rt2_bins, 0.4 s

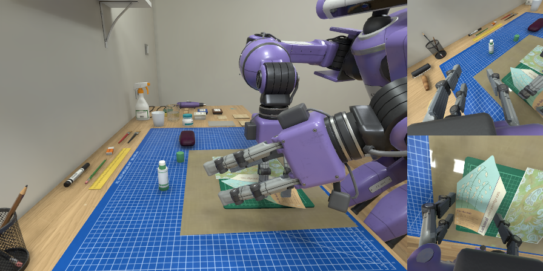R 511 245 54, -1 -1 -100, -1 -100 1, 98. L 627 396 157, 75 -43 -50, -50 -87 0, 58. Camera 684 744 339, -3 -95 -31, -100 3 -1

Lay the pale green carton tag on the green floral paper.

0 128 128 118 128 128 128 62 128 128 128 128 128 128 140
